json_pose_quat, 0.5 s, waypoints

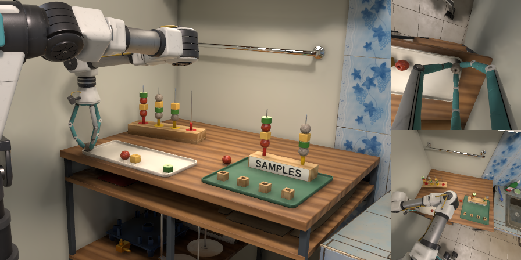R 434 -432 31, 0 0 -100, 100 1 0, 23, tips 0 -17 199, 15 9 199, -17 10 199. Base. Camera -1031 156 501, 79 -56 -26, -57 -82 2
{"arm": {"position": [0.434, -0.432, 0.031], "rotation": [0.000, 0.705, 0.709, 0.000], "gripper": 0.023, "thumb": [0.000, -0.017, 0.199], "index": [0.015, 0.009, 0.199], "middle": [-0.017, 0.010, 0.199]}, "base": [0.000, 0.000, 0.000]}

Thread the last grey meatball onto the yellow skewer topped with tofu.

{"arm": {"position": [0.439, -0.496, 0.121], "rotation": [0.000, 0.708, 0.706, -0.002], "gripper": 0.008, "thumb": [0.000, -0.012, 0.197], "index": [0.007, 0.005, 0.197], "middle": [-0.008, 0.005, 0.196]}}
